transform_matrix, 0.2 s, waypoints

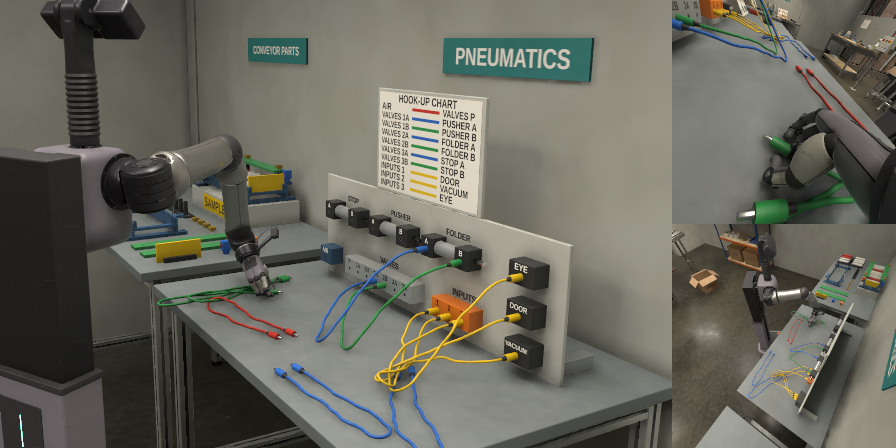R 474 -185 850, 26 -43 -87, -86 -51 0, 16, tips 14 19 91, 14 59 91, 5 36 62, -8 34 55. Base. Camera -1099 -1292 1488, 84 49 -23, 51 -86 1
matrix: 0.445 -0.858 0.257 0.474 -0.743 -0.514 -0.430 -0.185 0.501 0.000 -0.866 0.850; gripper: 0.016; thumb: 0.014 0.019 0.091; index: 0.014 0.059 0.091; middle: 0.005 0.036 0.062; ring: -0.008 0.034 0.055
base: 0.000 0.000 0.000

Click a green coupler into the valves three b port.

matrix: 0.445 -0.858 0.258 0.474 -0.743 -0.514 -0.429 -0.184 0.500 -0.001 -0.866 0.848; thumb: 0.014 0.020 0.090
